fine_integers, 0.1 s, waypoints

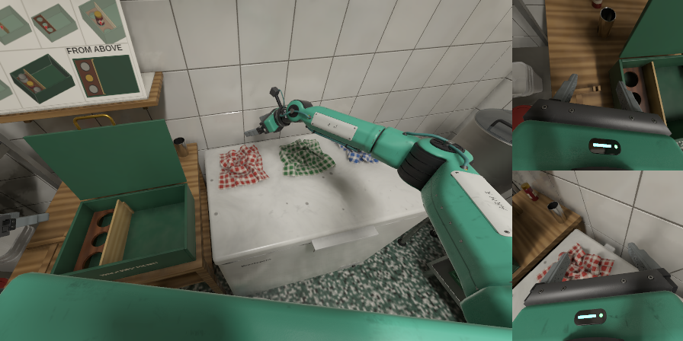R 777 75 159, 34 75 -57, 91 -42 0, 110. L 309 637 162, 64 2 -77, 6 -100 2, 74. Base. Head 6 49. Camera 131 10 625, 65 6 -75, 10 -100 0
77675,7538,15860,-20320,-13047,-10592,11000,30870,63651,16228,-29523,-951,-10613,7413,0,0,0,983,8516

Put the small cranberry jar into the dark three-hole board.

77675,7538,13060,-20319,-13043,-10595,11000,30870,63651,16228,-29554,-773,-10646,7413,4,15,-2,1012,8511
